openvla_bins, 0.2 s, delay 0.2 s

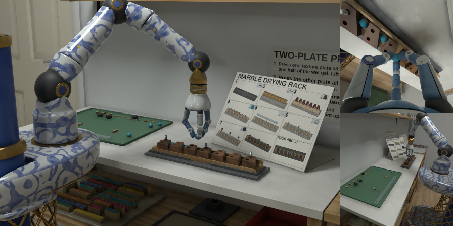R 97 74 1657, 0 97 25, 92 10 -39, 15, tips 0 -16 147, 13 8 146, -13 8 146. Base. Camera 597, -1 -97 -26

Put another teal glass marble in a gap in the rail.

128 128 128 128 128 128 0 128 128 128 128 128 128 128 128 128 128 128 128
